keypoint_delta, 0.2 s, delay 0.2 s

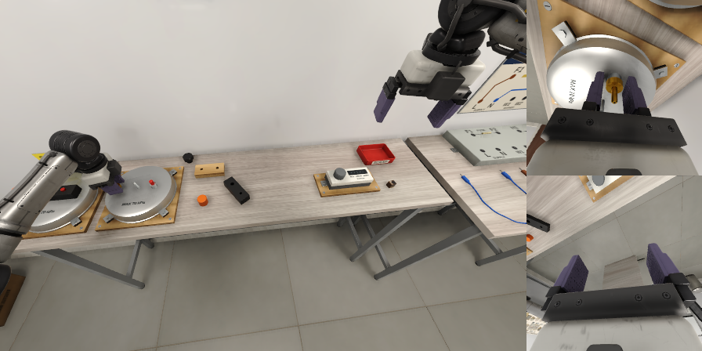R 284 225 333, 0 100 0, 99 0 -16, 94. L -481 518 372, 0 100 0, -32 0 95, 32. Base. Camera 592, 0 78 62, 100 0 0

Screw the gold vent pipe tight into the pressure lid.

L500500500502500494498500507 B500500500
